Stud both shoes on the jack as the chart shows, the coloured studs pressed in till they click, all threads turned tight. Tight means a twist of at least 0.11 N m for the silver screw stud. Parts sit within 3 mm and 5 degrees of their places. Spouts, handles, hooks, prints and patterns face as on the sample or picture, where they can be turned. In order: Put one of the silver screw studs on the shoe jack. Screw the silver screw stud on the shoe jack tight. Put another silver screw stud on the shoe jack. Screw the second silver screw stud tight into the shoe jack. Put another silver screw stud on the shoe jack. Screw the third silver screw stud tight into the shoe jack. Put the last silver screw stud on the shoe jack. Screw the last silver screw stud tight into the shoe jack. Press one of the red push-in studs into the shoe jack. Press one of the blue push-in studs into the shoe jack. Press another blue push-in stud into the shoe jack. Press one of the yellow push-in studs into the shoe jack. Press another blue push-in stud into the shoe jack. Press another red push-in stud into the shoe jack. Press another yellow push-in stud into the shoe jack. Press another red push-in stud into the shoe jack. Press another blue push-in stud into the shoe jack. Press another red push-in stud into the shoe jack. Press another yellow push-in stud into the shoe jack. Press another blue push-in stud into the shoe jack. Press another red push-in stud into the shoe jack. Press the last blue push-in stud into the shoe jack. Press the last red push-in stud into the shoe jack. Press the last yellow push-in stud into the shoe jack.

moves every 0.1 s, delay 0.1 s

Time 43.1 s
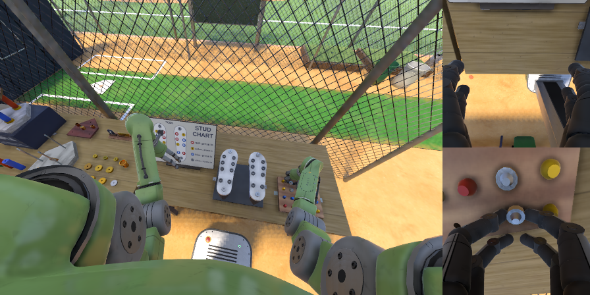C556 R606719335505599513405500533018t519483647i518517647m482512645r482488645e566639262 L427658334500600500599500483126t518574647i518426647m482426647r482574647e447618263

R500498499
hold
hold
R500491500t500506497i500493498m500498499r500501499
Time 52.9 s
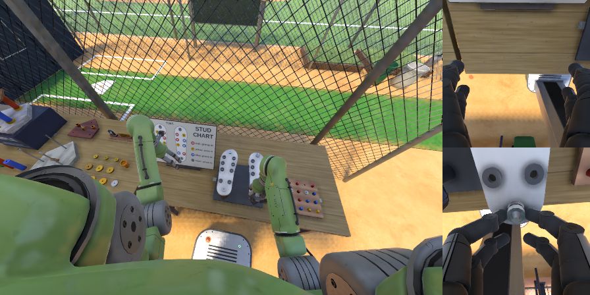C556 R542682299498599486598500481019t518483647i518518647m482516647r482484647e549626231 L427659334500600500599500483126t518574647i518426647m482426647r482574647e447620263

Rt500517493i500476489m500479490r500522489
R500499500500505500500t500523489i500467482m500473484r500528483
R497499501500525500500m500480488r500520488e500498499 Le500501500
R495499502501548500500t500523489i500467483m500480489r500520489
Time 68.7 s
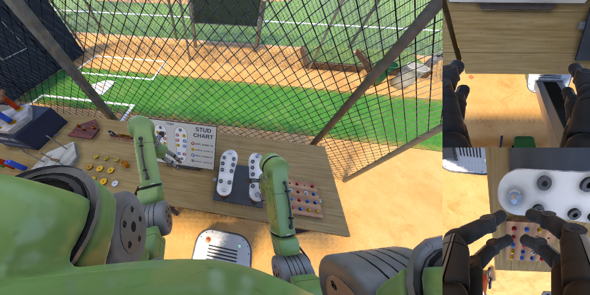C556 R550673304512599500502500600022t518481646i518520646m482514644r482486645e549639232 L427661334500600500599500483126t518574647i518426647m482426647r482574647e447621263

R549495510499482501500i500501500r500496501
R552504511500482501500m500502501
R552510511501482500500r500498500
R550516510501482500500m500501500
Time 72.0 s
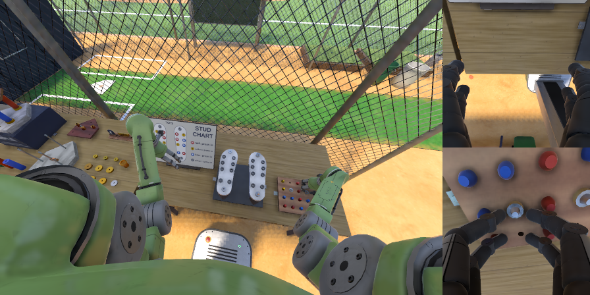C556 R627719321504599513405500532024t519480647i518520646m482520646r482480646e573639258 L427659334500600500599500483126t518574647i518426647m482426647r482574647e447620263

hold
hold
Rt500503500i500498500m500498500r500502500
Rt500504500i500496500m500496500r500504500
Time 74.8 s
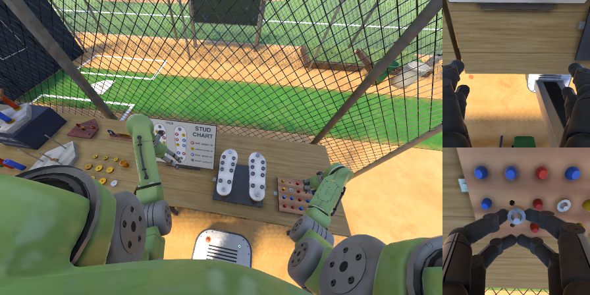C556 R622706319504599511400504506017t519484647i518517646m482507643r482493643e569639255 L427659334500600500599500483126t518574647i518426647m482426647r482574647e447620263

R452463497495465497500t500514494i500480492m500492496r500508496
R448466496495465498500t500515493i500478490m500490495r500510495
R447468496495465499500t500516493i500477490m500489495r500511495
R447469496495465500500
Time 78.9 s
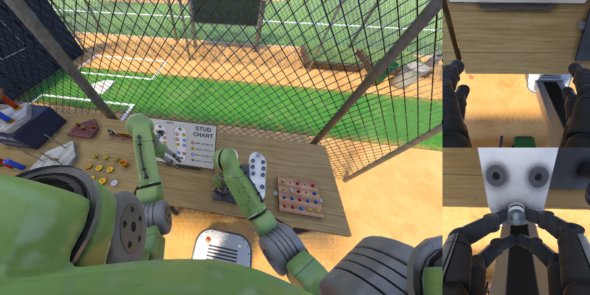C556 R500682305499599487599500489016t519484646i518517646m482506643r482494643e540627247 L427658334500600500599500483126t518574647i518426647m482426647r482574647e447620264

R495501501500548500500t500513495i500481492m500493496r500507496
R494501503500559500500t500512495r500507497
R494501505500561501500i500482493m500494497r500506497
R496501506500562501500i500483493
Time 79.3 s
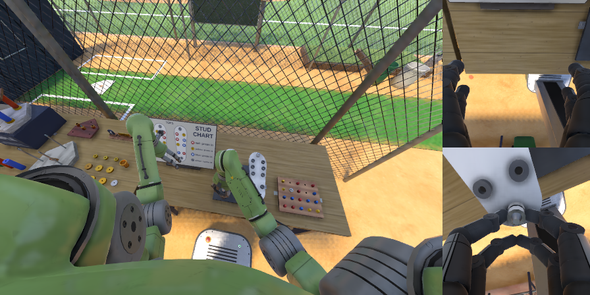C556 R498682307491599491570500429016t519484646i518517646m482506642r482494643e541632246 L427658334500600500599500483126t518574647i518426647m482426647r482574647e447620264

R498501507499562501500t500511496m500495498r500505498
R500501508499562500500
R501501508500561500500i500483494
R503501507500561500500
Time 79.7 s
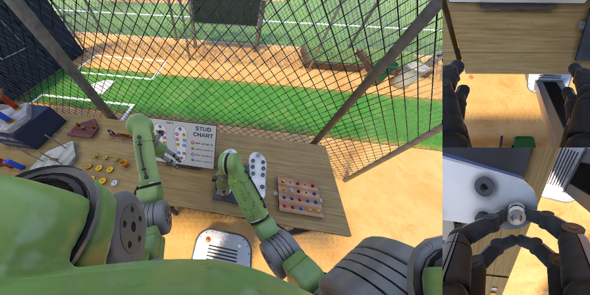C556 R497682311486599501488500401016t519485646i518517646m482506643r482494643e542637244 L427658334500600500599500483126t518574647i518426647m482426647r482574647e447620264

R505501506500561500500
R507501505500562500500
R508501504501562500500
R508501502501562500500
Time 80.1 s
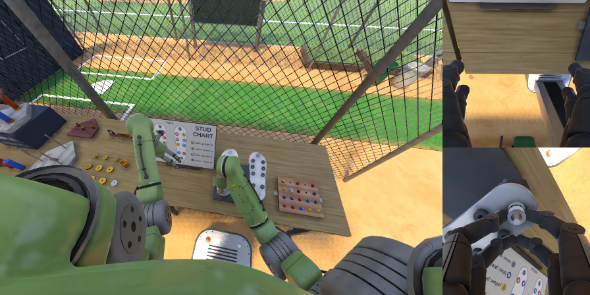C556 R499682314493599511415500448016t519485646i518517646m482506643r482494643e542640243 L427658334500600500599500483126t518574647i518426647m482426647r482574647e447620264

R509501500500561500500
R509501498500561500500
R509501497500561500500
R508501495500562500500
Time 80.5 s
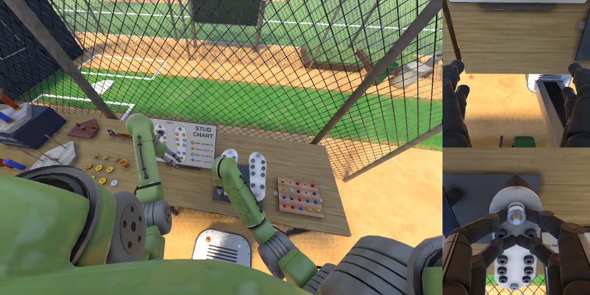C556 R502682314503599513403500523016t519484646i518517646m482506643r482494643e541640244 L427658334500600500599500483126t518574647i518426647m482426647r482574647e447620264

R507501493500562500500t500508496i500487495m500496498r500504498
R505501492500562499500t500503499i500496499m500499500r500501500
R504501492500558499500t500499500i500501500m500501500r500499500
R503501494500536500500t500499500i500501500m500501500r500499500
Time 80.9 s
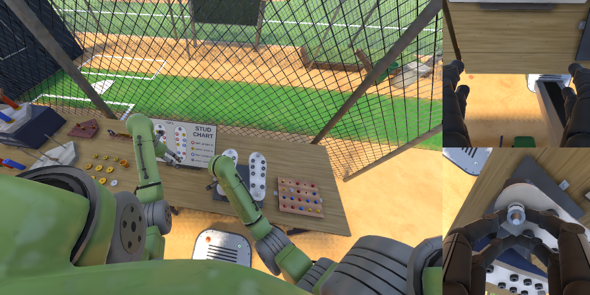C556 R505682311513599504468500595018t518483647i518517646m482506643r482493643e539641247 L427658334500600500599500483126t518574647i518426647m482426647r482574647e447620264

R502501497500513500500t500499500i500502500m500502500r500498500
Rt500498500i500502500m500502500r500498500
R500499499500500500500t500496500i500505500m500507501r500493501
Rt500496500m500510502r500490502
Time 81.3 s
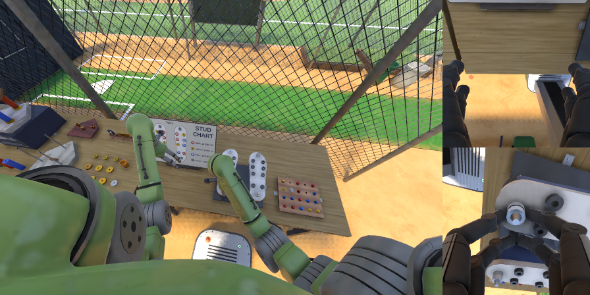C556 R506682310514599501489500599022t518481647i518520646m482508643r482491643e538641247 L427659334500600500599500483126t518574647i518426647m482426647r482574647e447620263

Rt500498500i500502501m500510503r500490503
R501499499500499500500i500499500m500508502r500492502
R500499501500482500500
R498500504500459500500i500499500m500503501r500497501
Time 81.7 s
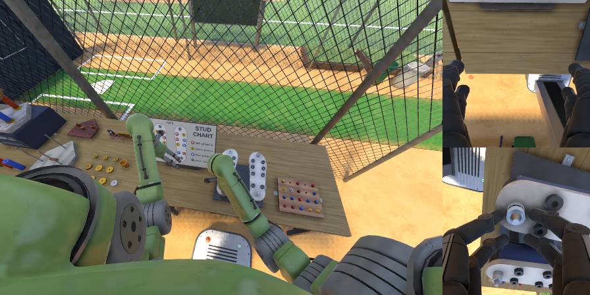C556 R506682310514599502486500599028t518478647i518523647m482519646r482480646e539641247 L427658334500600500599500483126t518574647i518426647m482426647r482574647e447620263

R496500506500444500500
R495500505500440500500
R494499503500440501500m500501500
R493499502500440501500m500501500
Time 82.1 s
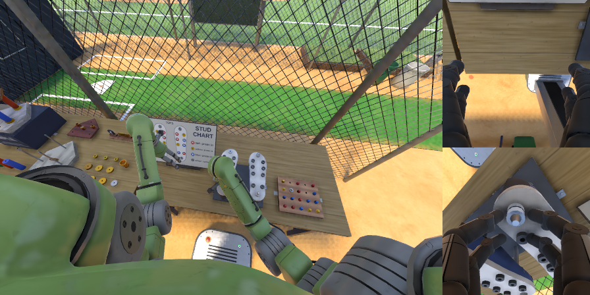C556 R504682313510599510425501567028t518478647i518522647m482521647r482478647e540641245 L427658334500600500599500483126t518574647i518426647m482426647r482574647e447620264

R493499501501440500500
R493499499501440500500
R493500498500440500500
R493499496500440500500
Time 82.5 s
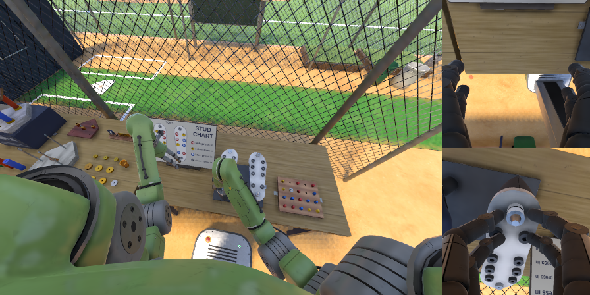C556 R500682314497599513404500473028t518478647i518522647m482522646r482477647e542640243 L427658334500600500599500483126t518574647i518426647m482426647r482574647e447620264

R494498494500440500500
R496498493500440500500
R498498492500440500500
R499498492500440500500
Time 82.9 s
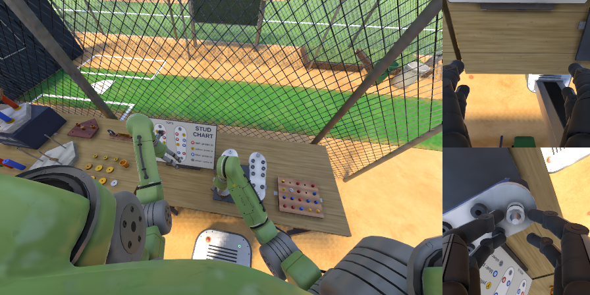C556 R497682311488599506460500408028t518478647i518522647m482522646r482478647e542638243 L427659334500600500599500483126t518574647i518426647m482426647r482574647e447620263

R500499491500440500500
R501499491500440500500
R503498492500439500500
R505498493500439500500
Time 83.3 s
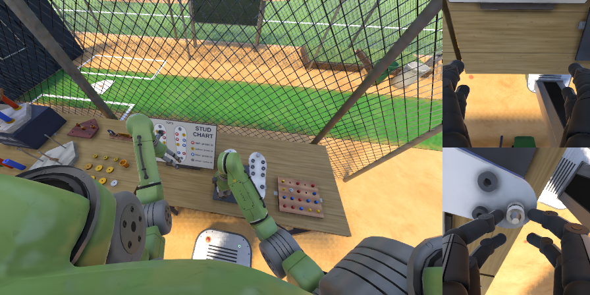C556 R497681308487599495536500407028t518478647i518522647m482522646r482478647e541635245 L427658334500600500599500483126t518574647i518426647m482426647r482574647e447620264

R507499494500440500500
R508499495500440500500t500502500i500499500m500499500r500502500
R508499496500440500500t500506500i500495500m500495500r500506500
R508499498500440500500
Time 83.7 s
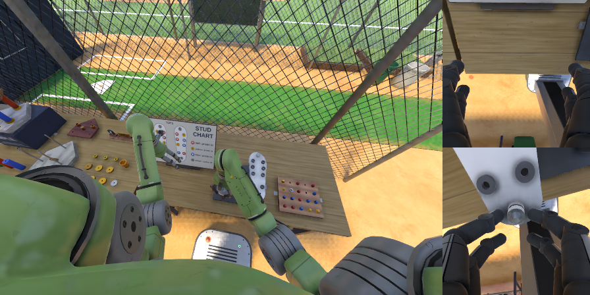C556 R500681306496599487595500469027t518478647i518522647m482522646r482478647e540629247 L427658334500600500599500483126t518574647i518426647m482426647r482574647e447620263

R506500499500457500500t500505500i500495500m500495500r500506500
R503500500500481500500t500501500i500499500m500495500r500505500
Rt500503499i500496499m500498500r500503499
Rt500511496i500484494m500487495r500514494
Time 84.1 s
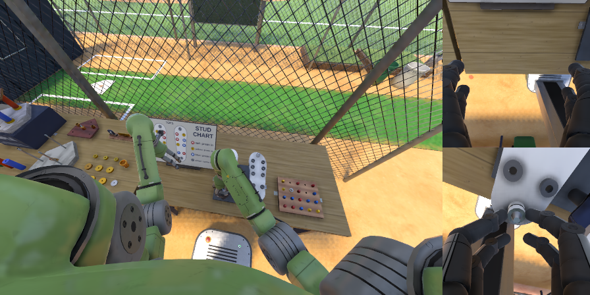C556 R502681305504599487596500529019t519483647i518519647m482516647r482485647e539625248 L427658334500600500599500483126t518574647i518426647m482426647r482574647e447620264

Rt500519491i500472487m500477488r500524487
Rt500523488i500467482m500473484r500527484
R501499499i500468483m500480488r500519488
R502498499t500523489i500467483m500480489r500520489
hold
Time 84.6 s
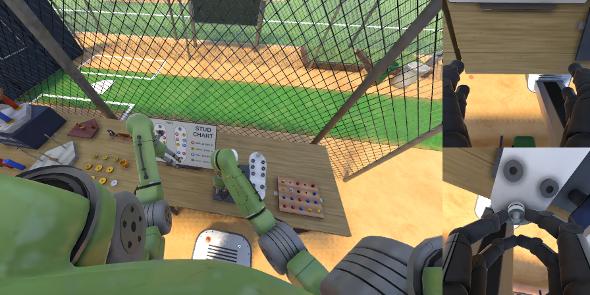C556 R502681305504599487596500529015t519485646i518517646m482506642r482496642e539625248 L427658334500600500599500483126t518574647i518426647m482426647r482574647e447620263

hold
hold
R498498499500525500500e501499500
R495498499500550500500
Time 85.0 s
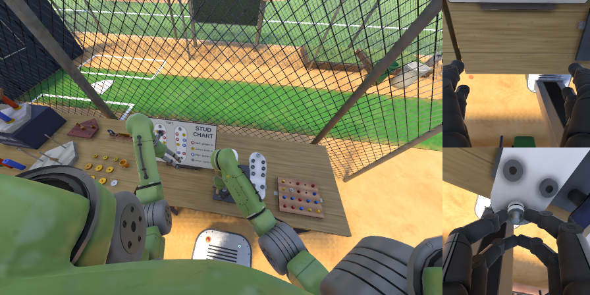C556 R502681305503599486599500516015t519484646i518516646m482506642r482496642e540625248 L427659334500600500599500483126t518574647i518426647m482426647r482574647e447620263

R494498500501560500500
R494498502501561500500
R495498503501562500500
R496498504500562500500
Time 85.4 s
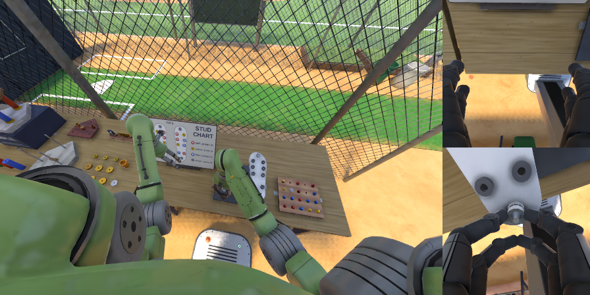C556 R498681306491599489575500434015t518484647i518516646m482506642r482496642e541631246 L427659334500600500599500483126t518574647i518426647m482426647r482574647e447620263

R497498506500562500500
R499498507500562500500
R500498507501562500500
R502498506501562500500
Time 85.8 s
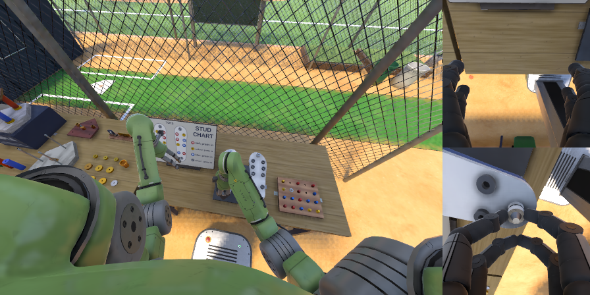C556 R497681309486599499506499400015t518484647i518516647m482506642r482496642e542635244 L427659334500600500599500483126t518574647i518426647m482426647r482574647e447620263

R504498506500562500500
R505499505500561500500
R507498504500561500500
R508498503500561500500
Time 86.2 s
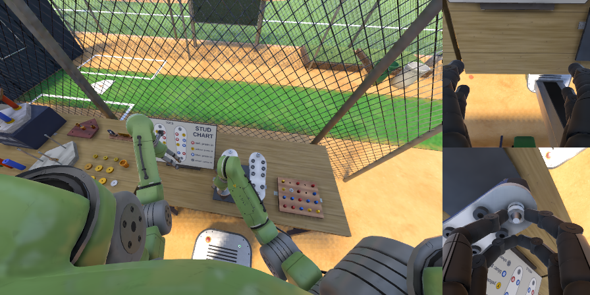C556 R499681313492599511418500443015t518485647i518516647m482506642r482496642e543640242 L427659334500600500599500483126t518574647i518426647m482426647r482574647e447620263

R508498501500561500500
R509498499500561500500
R508498498500561500500
R508498496499561500500
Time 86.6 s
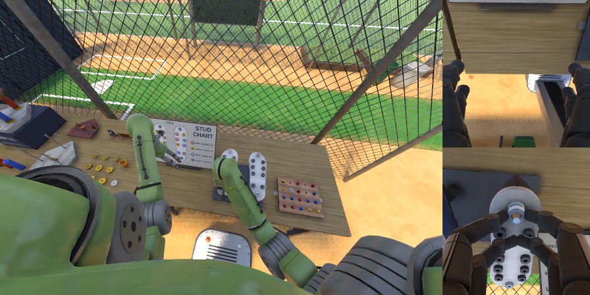C556 R502681313502599514402500518015t518485647i518516647m482506642r482496642e542641243 L427659334500600500599500483126t518574647i518426647m482426647r482574647e447620263

R507498494499561500500
R506499493500560500500t500518492i500474488m500484492r500515492
R505498492500560500500t500506498i500491497m500494498r500505498
R503498492500556500500t500499500i500501500m500501500r500499500
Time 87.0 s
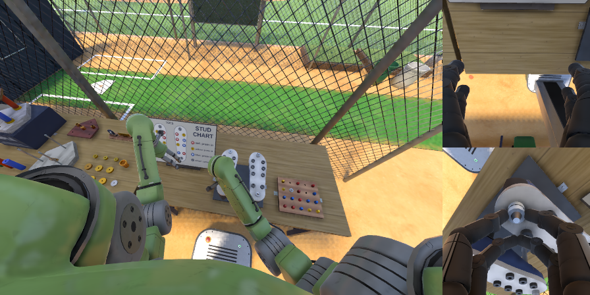C556 R505681311512599507452500588016t518485647i518517647m482507643r482496642e539641245 L427659334500600500599500483126t518574647i518426647m482426647r482574647e447620263

R502499495500536500500t500499500r500499500
Rt500498500i500501500m500502500r500499500
R501499499500502500500i500502500m500502500r500498500
Rt500496500i500505500m500506501r500492501
